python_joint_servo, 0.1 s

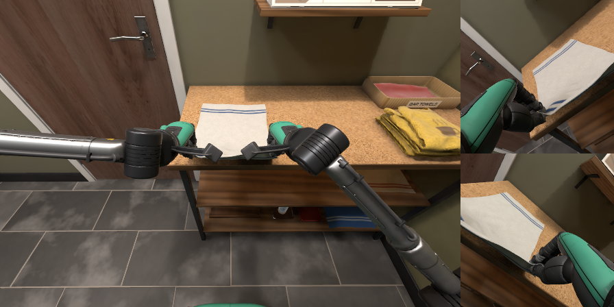R joints 31 32 -34 129 8 -86 42, 504 -114 885, 25 0 -97, 97 6 24, 0, tips 15 44 124, 23 52 126, 4 50 125, -13 47 122, -28 49 109. L joints 112 50 -118 130 29 -67 97, 501 104 888, 26 -2 -97, -96 7 -26, 0, tips 15 -39 125, 22 -52 126, 4 -50 125, -12 -46 122, -28 -88 110. Torso joints 210. Base. Head 0 38. Camera 158 0 1257, 68 0 -74, 0 -100 0
right.servo_j([0.536, 0.559, -0.588, 2.260, 0.132, -1.495, 0.729])
right.gripper.move(0.000)
right.move_thumb(0.015, 0.044, 0.124)
right.move_index(0.023, 0.052, 0.126)
right.move_middle(0.004, 0.050, 0.125)
right.move_ring(-0.013, 0.047, 0.122)
right.move_little(-0.028, 0.049, 0.109)
left.servo_j([1.959, 0.878, -2.053, 2.274, 0.499, -1.163, 1.687])
left.gripper.move(0.000)
left.move_thumb(0.015, -0.039, 0.125)
left.move_index(0.022, -0.052, 0.126)
left.move_middle(0.004, -0.050, 0.125)
left.move_ring(-0.012, -0.046, 0.122)
left.move_little(-0.028, -0.088, 0.110)
torso.move(0.210)
base.move(0.000, 0.000, 0.000)
head.move(0.000, 0.661)

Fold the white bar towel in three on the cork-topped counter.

right.servo_j([0.596, 0.529, -0.564, 2.275, 0.207, -1.612, 0.704])
right.move_thumb(0.019, 0.077, 0.106)
right.move_index(0.018, 0.029, 0.115)
right.move_middle(0.005, 0.042, 0.120)
left.servo_j([2.026, 0.890, -2.026, 2.293, 0.648, -1.174, 1.620])
left.move_thumb(0.019, -0.075, 0.107)
left.move_index(0.019, -0.030, 0.117)
left.move_middle(0.005, -0.041, 0.120)
left.move_ring(-0.013, -0.047, 0.122)
left.move_little(-0.028, -0.089, 0.110)
